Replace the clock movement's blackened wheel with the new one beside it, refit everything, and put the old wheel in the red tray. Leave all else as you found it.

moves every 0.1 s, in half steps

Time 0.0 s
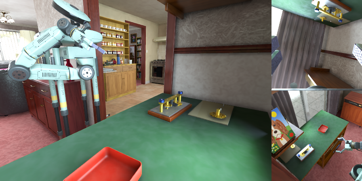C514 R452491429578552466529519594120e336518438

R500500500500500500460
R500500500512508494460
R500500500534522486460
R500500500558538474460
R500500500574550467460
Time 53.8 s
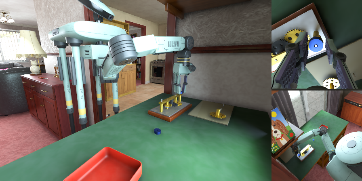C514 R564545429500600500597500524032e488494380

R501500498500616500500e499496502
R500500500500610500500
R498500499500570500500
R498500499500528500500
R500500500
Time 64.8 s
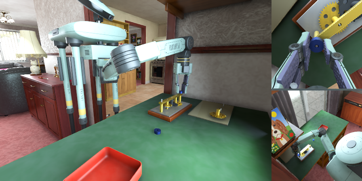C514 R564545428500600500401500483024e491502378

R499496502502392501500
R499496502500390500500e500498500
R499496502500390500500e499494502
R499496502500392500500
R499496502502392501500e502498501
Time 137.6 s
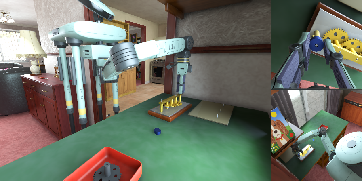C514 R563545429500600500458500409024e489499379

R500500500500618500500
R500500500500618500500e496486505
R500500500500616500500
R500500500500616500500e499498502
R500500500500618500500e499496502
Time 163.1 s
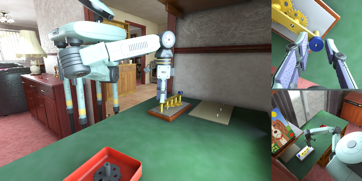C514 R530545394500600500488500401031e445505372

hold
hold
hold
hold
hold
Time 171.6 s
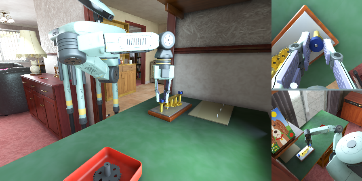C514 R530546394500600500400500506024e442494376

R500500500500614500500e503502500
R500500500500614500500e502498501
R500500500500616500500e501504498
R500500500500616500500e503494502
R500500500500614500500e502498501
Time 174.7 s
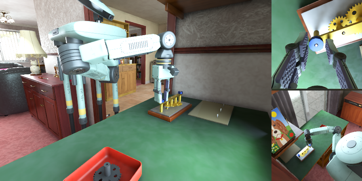C514 R531545394500600500586500551032e445502373

R499502502500392500500
R500500500500392500500e500500500
R500502500500390500500e500502500
R498500499500394500500e498492503
R497500500500394500500e499498502
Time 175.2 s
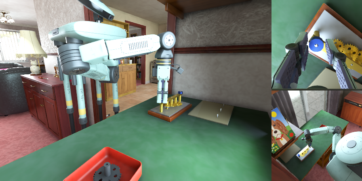C514 R530546394500600500506500600032e444502373

R500500500500392500500e501506498
R500500500500390500500e500500500
R500500500500392500500e498502499
R498500499500392500500e499496502
R500500500500392500500e500500500
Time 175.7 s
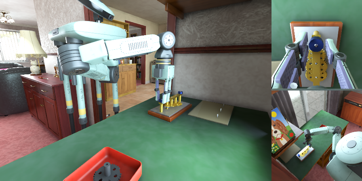C514 R530546394500600500422500562032e444502373

R498500499500390500500e498492503
R500500500500392500500
R500500497500390500500e502498501
R501500498500392500500e501504498
R500498500500392500500e498490503
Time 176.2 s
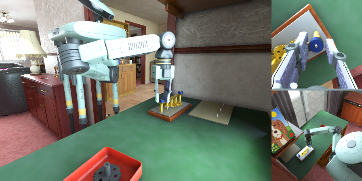C514 R530546394500600500404500470032e444502373

R500500500500392500500e503502500
R501500498499390502500e500498500
R500502500500392500500e501504498
R500500500500392500500
R500500500500400500500
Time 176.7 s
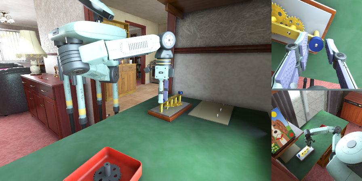C514 R530546394500600500470500405032e445504372

R502500501500434500500
R503500500500472500500
R500500500
R500500500500500500481
hold
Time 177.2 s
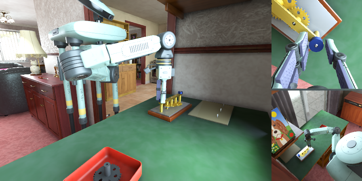C514 R531546394500600500499500400032e446507371

R500500500
hold
hold
hold
hold
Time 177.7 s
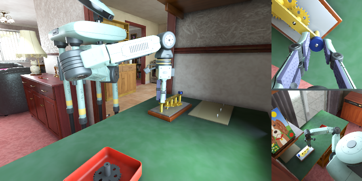C514 R530546394500600500499500400024e446507371

hold
R501500498500508500500
R501500498500544500500
R500500500500584500500e486462512
R500500500500604500500
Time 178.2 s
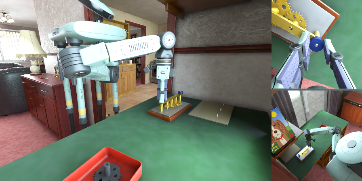C514 R530546394500600500470500405024e445504372

R500500500500608500500
R500500500500610500500
R500500500500610500500
R500500500500610500500e494476511
R500500500500608500500e497484508
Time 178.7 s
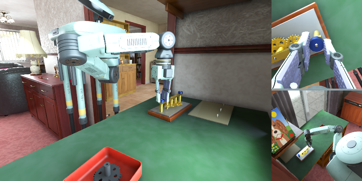C514 R530546394500600500404500471024e442494376

R500500500500610500500e500500500
R500500500500608500500e501502498
R500500500500610500500e502508497
R500500500500608500500e500500500
R500500500500610500500e501502498
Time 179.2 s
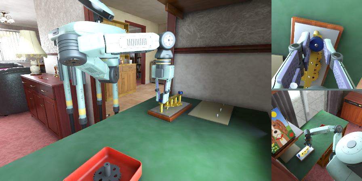C514 R530546394500600500422500563024e442494376

R500500500500610500500e500494503
R500500500500610500500e500500500
R500500500500608500500e500496503
R500500500500608500500e501502498
R500500500500608500500e502496501
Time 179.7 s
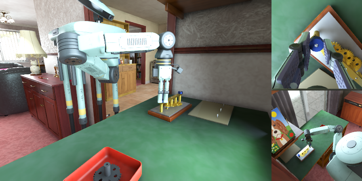C514 R531546394500600500508500600024e442493376

R500500500500610500500e503500500
R500500500500612500500e502508497
R500500500500610500500e501504498
R500500500500608500500e503500500
R500500500500610500500e502496501
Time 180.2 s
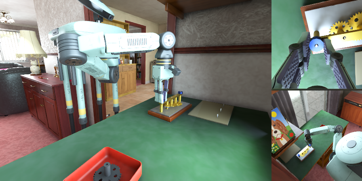C514 R531546394500600500587500549024e443494376

R500500500500608500500e500500500
R500500500500608500500e500496503
R500500500500604500500e500500500
R500500500500584500500e502508497
R500500500500560500500
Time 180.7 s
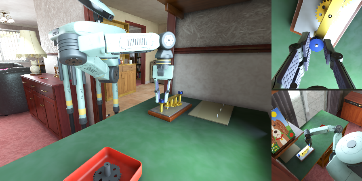C514 R531546394500600500592500461024e443494376

R500500500500532500500
hold
hold
R502500501500524500500
R502500501500544500500
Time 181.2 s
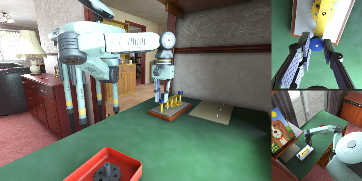C514 R530546394500600500583500444024e442492377

R503500500500536500500
hold
R503500500
hold
R503500500500502497513
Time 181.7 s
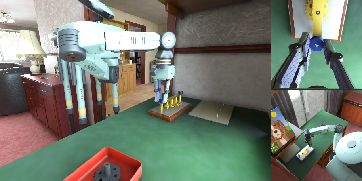C514 R530546394499600500574500433024e442490378

hold
hold
hold
hold
hold
R500498500500500500513
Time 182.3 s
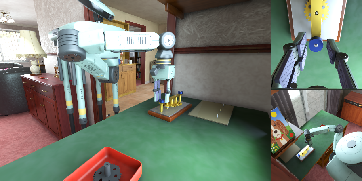C514 R531546394500600499573499432037e442490378

R500486500e501502498
R500472500
R500452500495500493500
R501440498487500485500e481492508
R501442498480500477500e474512500
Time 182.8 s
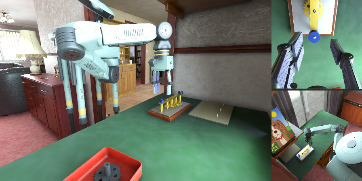C514 R531535394507600493573490433050e440488379

R501456498477500474500e465512503
R502462497474500472500e459502511
R501462498474500472500
R504462498473500469500
R504462498473500469500
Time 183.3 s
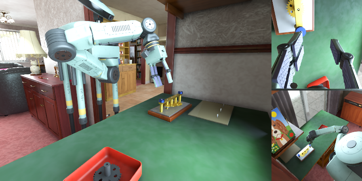C514 R531525393532590471566457439050e430489381

R501462498475500470500
R501464498477500474500
R501474498483500479500
R501484498488500486500
R501492498493500492500
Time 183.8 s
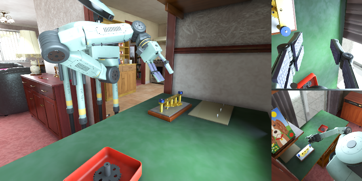C514 R532518393548577458556436447050e421490384

hold
hold
hold
hold
hold
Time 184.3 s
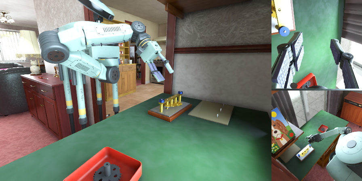C514 R532518393548576457556435448050e421491384

hold
hold
hold
hold
hold
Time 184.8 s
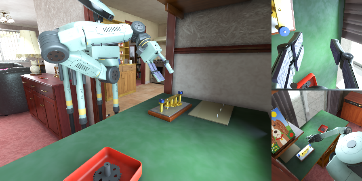C514 R532518393548576457556435448050e421491384

done
